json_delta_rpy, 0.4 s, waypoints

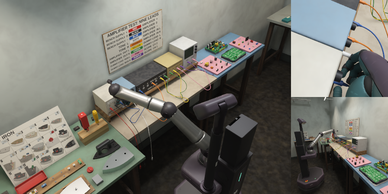R 684 191 911, 32 19 -93, -5 -98 -21, 9, tips 18 30 107, 18 64 108, 6 44 73, -10 42 64, -21 40 58. Base. Camera -484 883 2113, 60 -46 -65, -65 -75 -6

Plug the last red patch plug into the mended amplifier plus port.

{"arm": {"position": {"x": -67.1, "y": 2.8, "z": 43.6}, "rotation": {"roll": 19.0, "pitch": 5.7, "yaw": 7.2}, "thumb": {"thumb_x": -0.5, "thumb_y": 0.0, "thumb_z": -0.5}, "index": {"index_x": 0.0, "index_y": -0.6, "index_z": -0.1}, "middle": {"middle_x": 0.0, "middle_y": 0.0, "middle_z": 1.4}, "ring": {"ring_x": 0.0, "ring_y": -1.7, "ring_z": 2.2}, "little": {"little_x": 0.8, "little_y": -1.0, "little_z": 1.9}}, "base": {"forward": -0.1, "left": 0.0, "turn_left": 0.0}}
